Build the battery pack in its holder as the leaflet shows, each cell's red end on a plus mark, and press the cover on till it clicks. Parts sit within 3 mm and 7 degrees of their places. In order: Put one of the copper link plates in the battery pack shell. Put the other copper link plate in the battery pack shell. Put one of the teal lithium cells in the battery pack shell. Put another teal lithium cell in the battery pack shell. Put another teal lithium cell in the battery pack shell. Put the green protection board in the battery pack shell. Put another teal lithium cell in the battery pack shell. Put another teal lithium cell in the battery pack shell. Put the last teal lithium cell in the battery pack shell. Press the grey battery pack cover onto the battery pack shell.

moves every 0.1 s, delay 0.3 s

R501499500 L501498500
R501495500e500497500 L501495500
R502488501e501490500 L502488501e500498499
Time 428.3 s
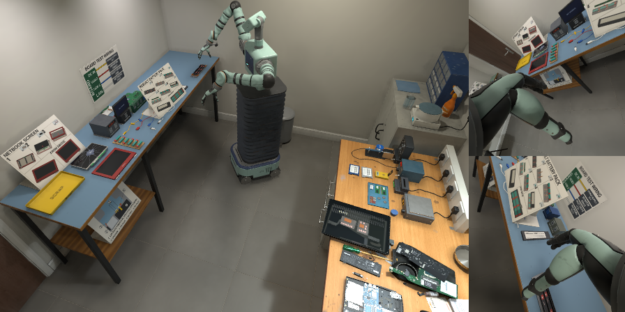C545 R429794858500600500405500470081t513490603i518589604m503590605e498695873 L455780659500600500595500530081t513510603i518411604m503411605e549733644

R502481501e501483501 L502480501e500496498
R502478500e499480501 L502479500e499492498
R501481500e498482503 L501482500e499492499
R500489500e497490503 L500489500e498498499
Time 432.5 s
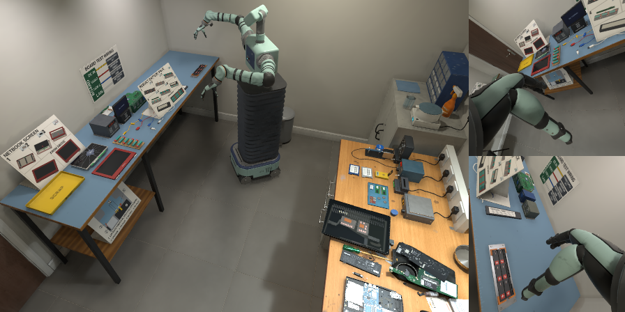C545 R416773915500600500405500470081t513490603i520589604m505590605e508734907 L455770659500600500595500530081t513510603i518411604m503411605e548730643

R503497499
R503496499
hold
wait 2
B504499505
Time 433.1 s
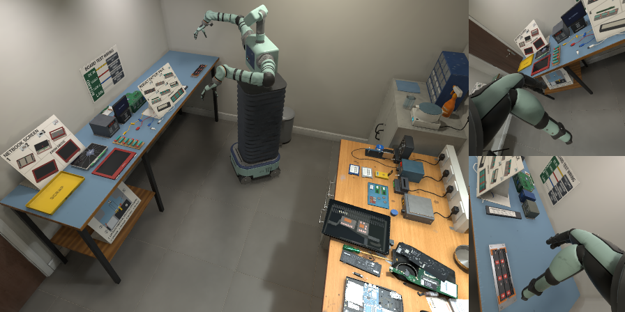C545 R417773915500600500405500470081t513490603i520589604m505590605e508734907 L455770659500600500595500530081t513510603i518411604m503411605e548730643

B514496515
B526493528
B538491541
B548490551
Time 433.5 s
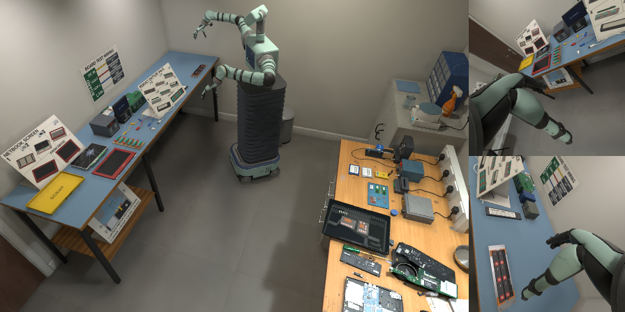C545 R415772913500600500405500469081t513490603i520589604m505590605e507734906 L456770658500600500595500531081t513510603i518411604m503411605e548730643

B555488559
B559487564
B561487566
B560488565
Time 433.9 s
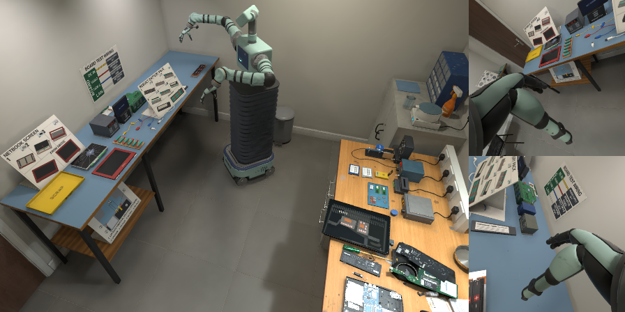C545 R379773893500600500410500456081t513490603i520589604m505590605e476734899 L454770646500600500590500544081t513510603i518411604m503411605e547731643

B556488560
B549489553
B540491544
B530493532
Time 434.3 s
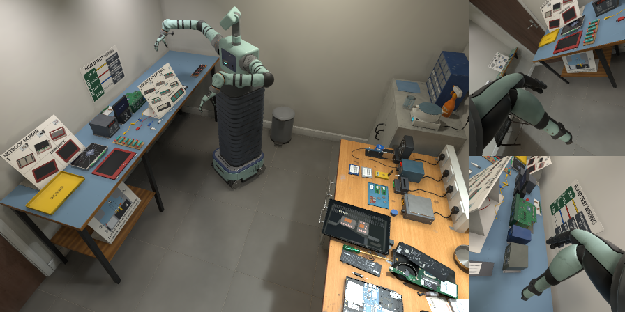C545 R336773859500600500419500441081t513490603i520589604m505590605e427734880 L453770629500600500581500559081t513510603i518411604m503411605e548730643

B518496519
B507497509
B507493511
B515486522
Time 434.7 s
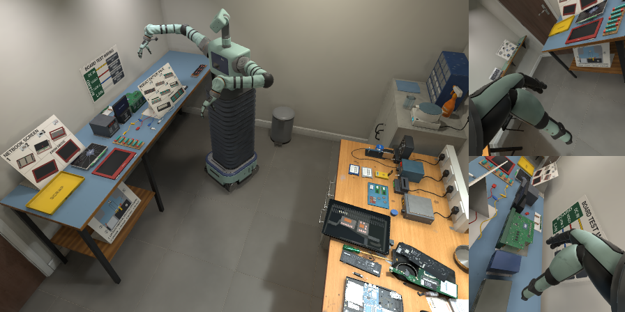C545 R307773826500600500428501430081t513490603i520589604m505590605e396735862 L456770614500600500572499570081t513510603i518411604m503411605e548730643

B525478535
B534471547
B541466557
B546463563
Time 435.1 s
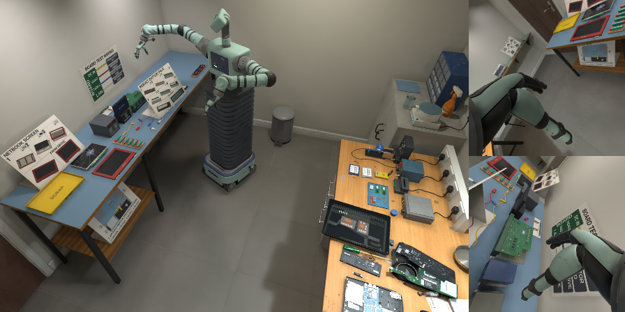C545 R301771817499600500432499427081t513490603i520589604m505590605e385735856 L461769614499600500568501573081t513510603i518411604m503411605e547730645

B549461566
B548461567
B545463564
B541466557
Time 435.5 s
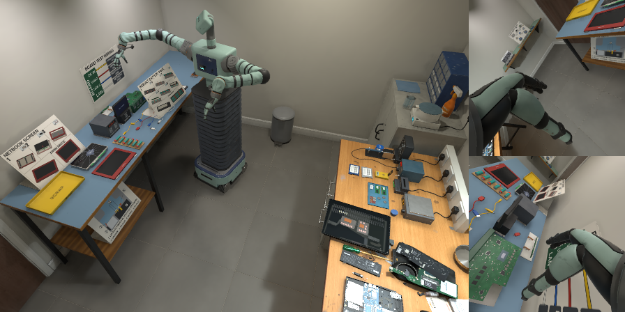C545 R266773779501600500446500416081t513490603i520589604m505590605e347734835 L459770608500600500554500584081t513510603i518411604m503411605e542731654

B535471548
B527477537
B517485524
B508493511
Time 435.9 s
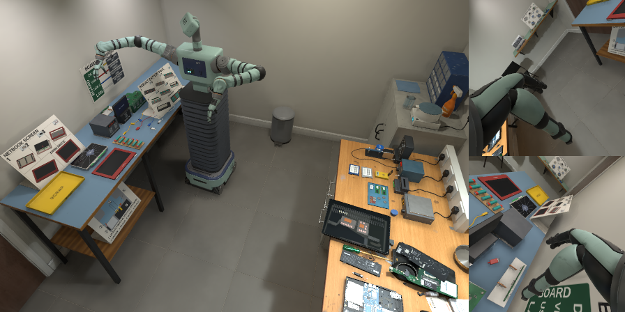C545 R244773741500600500461500408081t513490603i520589604m505590605e310734805 L463770604500600500539500592081t513510603i518411604m503411605e536730665

hold
hold
hold
hold
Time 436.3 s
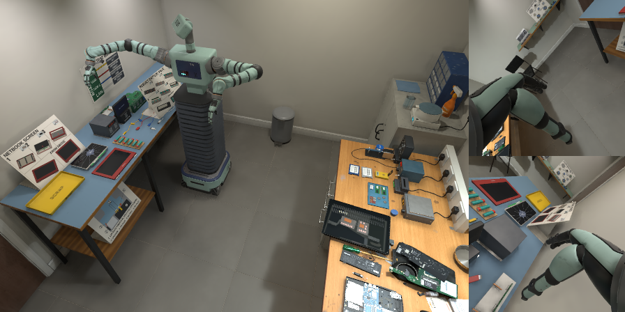C545 R235773720500600500469500405081t513490603i520589604m505590605e296735791 L464770601500600500531500595081t513510603i518411604m503411605e533730669

hold
hold
hold
hold
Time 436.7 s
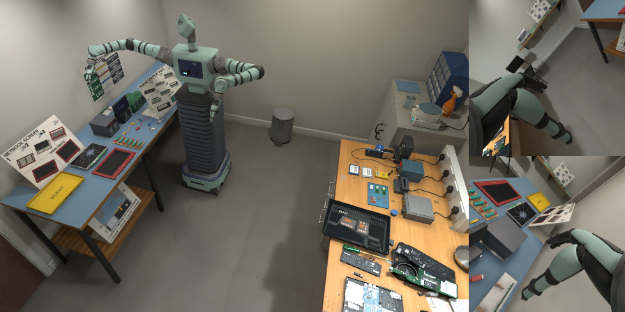C545 R237772721500600500468500405081t513490603i520589604m505590605e296734790 L466770602500600500532500595081t513510603i518411604m503411605e533730668

hold
R502508505t500504501i500492501m500495500
R501520509t500510501i500487501m500489500
R500528512t500511501i500486501m500488500
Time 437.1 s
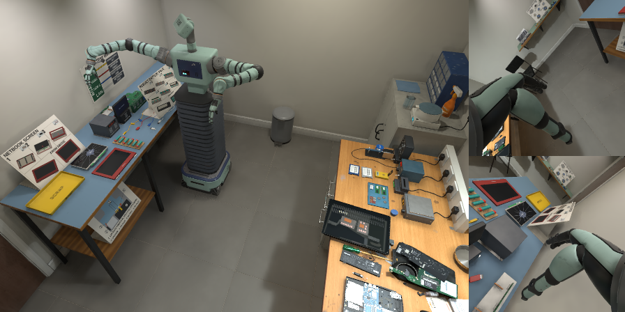C545 R236773721500600500468500405081t513490603i520589604m505590605e296734791 L465770602500600500532500595081t513510603i518411604m503411605e533730668

R499531513t500513500i500489500m500488500
R500532514t500511500i500489500m500488500
R501532514t500512500i500489500m500488500
R501532514t500513500i500489500m500488500e503514506
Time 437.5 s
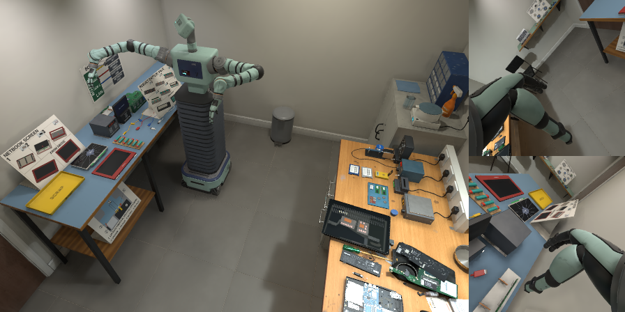C545 R236783725500600500468500405065t513499605i520575606m505579605e297738793 L465770602500600500532500595081t513510603i518411604m503411605e533730668

R501531514t500511500i500488500m500488500
R501531514t500510500i500489500m500488500
R500531513500499500500t500510500i500494500m500492500
R500532513t500506500i500496500m500494500
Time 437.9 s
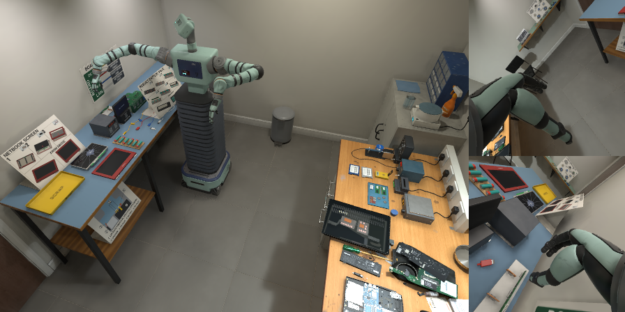C545 R235798731500600500469500405037t513514605i520562606m505564605e298745796 L465770602500600500532500595081t513510603i518411604m503411605e533730668

R500533512t500504500
R501533511t500502499i500497499m500498499
R501532511500500501500t501509497i499494498m500495498
R500532511t500502500i500499500m500499500
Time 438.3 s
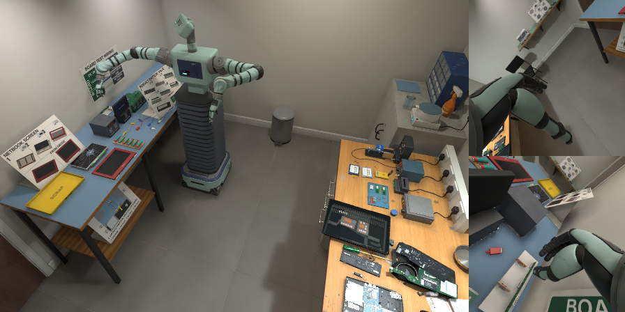C545 R235813736500600500470500405018t513523605i520554606m505554605e300754798 L465770602500600500532500595081t513510603i518411604m503411605e533730668

R500533511t500506498i500498499m500497499
R501532507t501509497i500496498m500496498
R501529504t500498501i500502501m500502501
R501524502e501514491
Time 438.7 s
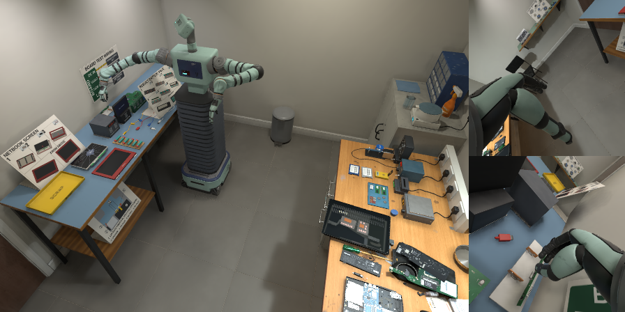C545 R235828741500600500470500405010t513528604i519550605m505551605e301765797 L465770602500600500532500595081t513510603i518411604m503411605e533730668

R501517501m500504502e500508493
R501508500
hold
hold
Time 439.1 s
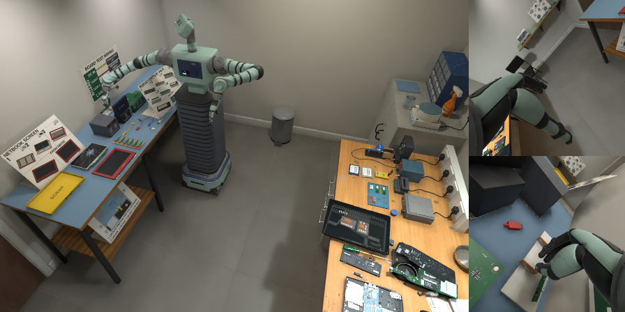C545 R235841742500600500470500405011t513528604i520552606m505552605e303774793 L465770602500600500532500595081t513510603i518411604m503411605e533730668

hold
hold
hold
R500498500
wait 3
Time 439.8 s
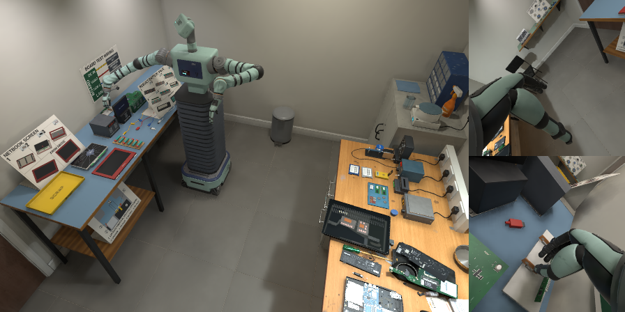C545 R235843742500600500470500405014t513526605i519552606m505553605e303775792 L465770602500600500532500595081t513510603i518411604m503411605e533730668

R501507500
R502516500
R502515500
R501510501
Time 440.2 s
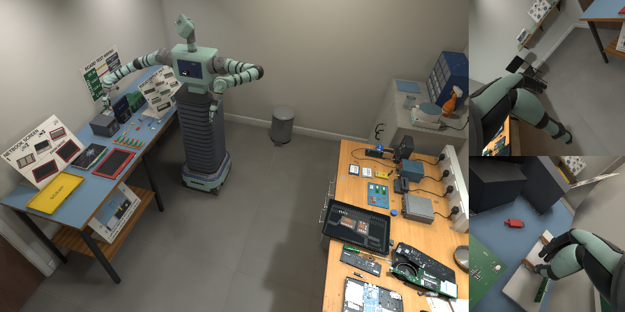C545 R235843742500600500470500405014t513526605i519552606m505553605e302775792 L465770602500600500532500595081t513510603i518411604m503411605e533730668

hold
R501500500
hold
Rt500503500i500496500m500497500
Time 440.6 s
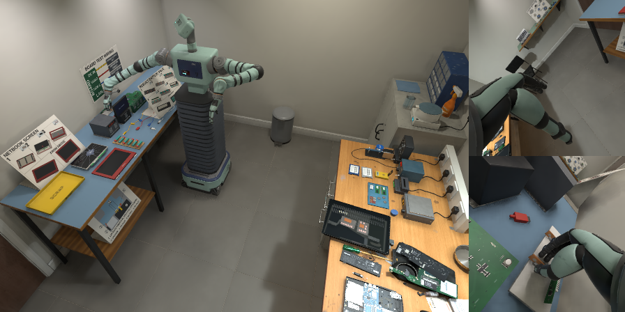C545 R235849742500600500470500405014t513526605i519552606m505553605e303779788 L465770602500600500532500595081t513510603i518411604m503411605e533730668

Rt500505500i500494500m500495500
Rt500505500i500493500m500495500
Rt500505500i500493499m500494500
Rt500505500i500494499m500494500
Rt500505500m500494500
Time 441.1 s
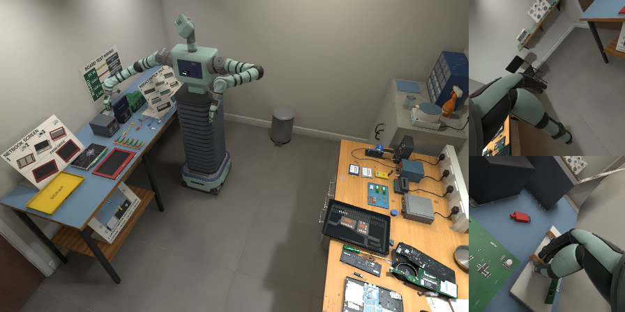C545 R235850742500600500470500405009t513528605i520549606m505550606e303779788 L465770602500600500532500595081t513510603i518411604m503411605e533730668

Rt500502499i500498499m500500499
hold
R501498501
R501495501
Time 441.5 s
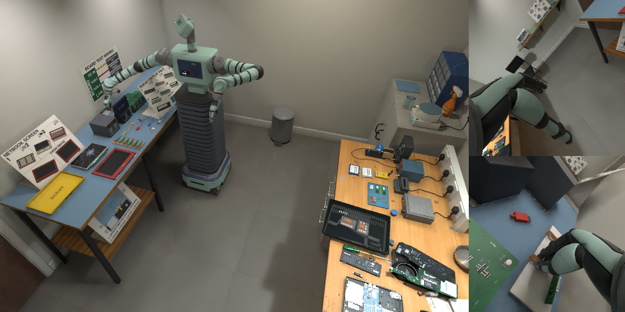C545 R235849742500600500470500405000t513532605i520544606m505545606e303779788 L465770602500600500532500595081t513510603i518411604m503411605e533730668

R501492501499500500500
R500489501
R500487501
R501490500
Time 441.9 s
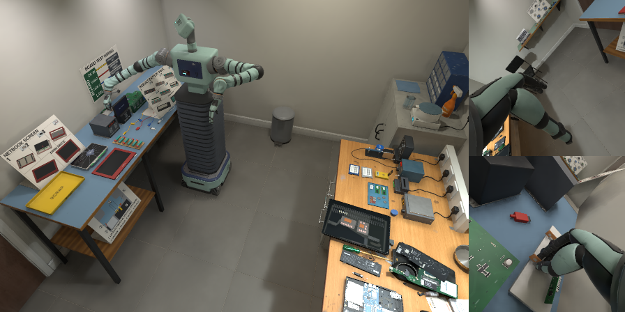C545 R235849742500600500470500405000t513532604i520544605m505545605e303779789 L465770602500600500532500595081t513510603i518411604m503411605e533730668

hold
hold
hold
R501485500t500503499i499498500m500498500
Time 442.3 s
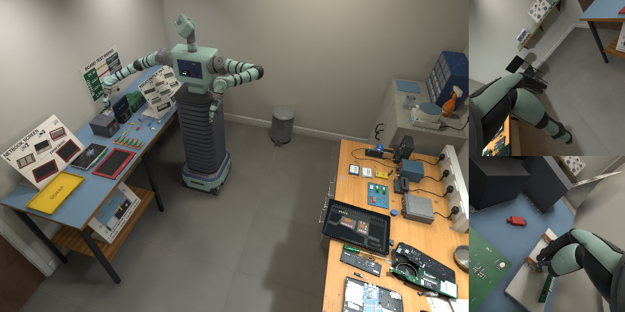C545 R235845742500600500470499405000t513533604i520543605m505545605e303777790 L465770602500600500532500595081t513510603i518411604m503411605e533730668

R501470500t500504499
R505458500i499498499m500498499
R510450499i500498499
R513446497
